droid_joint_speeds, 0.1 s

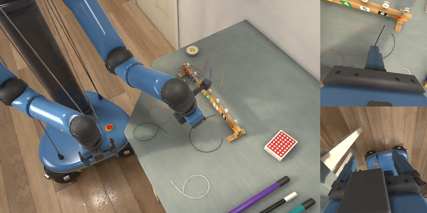R joints -36 31 68 0 -99 36, 514 99 752, 0 0 -100, 0 -100 0, 94. L joints 16 37 80 -21 -112 -108, 600 438 889, -3 33 -94, 99 11 1, 0. Torso joints 590. Camera 1013 194 1676, -55 17 -82, 40 91 -8

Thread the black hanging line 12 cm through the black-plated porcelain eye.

[0.00, -0.01, 0.02, 0.00, -0.01, 0.00, 0.00, 0.00, -0.01, 0.02, 0.00, -0.01, 0.00, 1.00, 0.000]
